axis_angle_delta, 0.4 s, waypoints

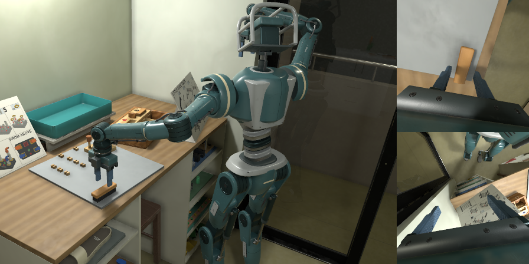R 329 -172 472, 0 1 -100, -34 94 1, 110. L 102 676 83, 0 1 -100, -91 -41 0, 52. Base. Camera -1042 1043 869, 74 -51 -43, -54 -84 7

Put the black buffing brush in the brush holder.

right position: 0.0 0.0 0.0
left position: 0.0 0.0 -3.5; rotation: 0.00 0.00 -1.00 0.5
base: 0.0 0.0 0.0
